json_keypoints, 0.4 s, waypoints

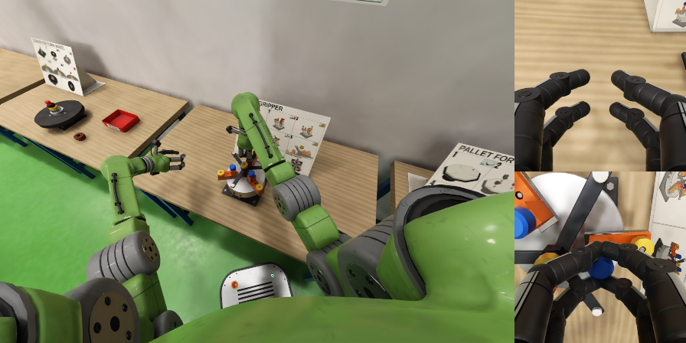R 565 -77 170, 4 -1 -100, 82 -58 4, 0, tips 19 -3 146, 18 6 146, -18 5 146, -18 -4 145. L 641 230 142, 61 -46 -64, -60 -80 0, 19, tips 18 18 147, 18 -18 147, -18 -18 147, -18 18 146. Base. Camera 102 -14 744, 55 -12 -83, -21 -98 0
{"right": {"points": [561.1, -76.1, 290.0, 557.3, -71.6, 169.8, 573.6, -83.1, 170.5], "thumb": [18.9, -2.5, 145.5], "index": [18.4, 6.4, 146.1], "middle": [-18.4, 4.6, 145.7], "ring": [-18.4, -4.5, 145.3]}, "left": {"points": [567.2, 285.2, 218.7, 628.8, 213.8, 141.9, 652.6, 245.3, 141.9], "thumb": [18.1, 17.6, 146.9], "index": [18.4, -17.9, 146.6], "middle": [-18.4, -18.0, 146.5], "ring": [-18.4, 17.9, 146.4]}, "base": [0.0, 0.0, 0.000]}

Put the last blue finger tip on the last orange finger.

{"right": {"points": [561.5, -76.1, 282.4, 557.2, -71.6, 162.2, 573.5, -83.1, 162.8], "thumb": [17.9, 26.4, 125.6], "index": [18.4, -34.5, 113.5], "middle": [-18.4, -34.9, 115.1], "ring": [-18.4, 34.2, 115.6]}, "left": {"points": [567.8, 285.3, 218.2, 629.3, 213.7, 141.4, 653.4, 245.5, 141.4], "index": [18.4, -17.5, 146.7], "middle": [-18.4, -18.3, 146.3], "ring": [-18.4, 18.0, 146.3]}, "base": [0.1, 0.0, 0.000]}
